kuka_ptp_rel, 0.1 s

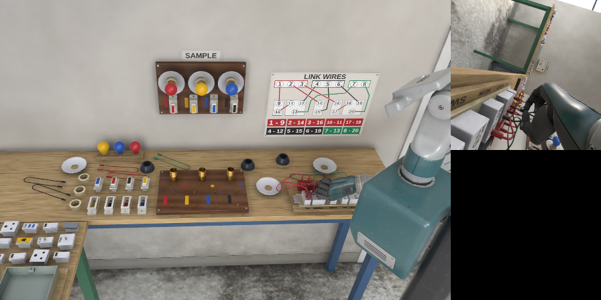R joints 53 84 -109 134 -79 -26 54, 386 -156 934, 93 6 -37, -7 100 -1, 0, tips 17 38 107, 19 52 109, 6 45 63, -10 42 56, -22 42 51. Torso joints 750. Base. Camera -182 772 1916, 59 -51 -63, -63 -78 3

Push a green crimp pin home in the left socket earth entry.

PTP_REL {A1 -1.40, A2 -1.14, A3 -0.62, A4 -1.23, A5 -3.52, A6 -3.50, A7 0.37}
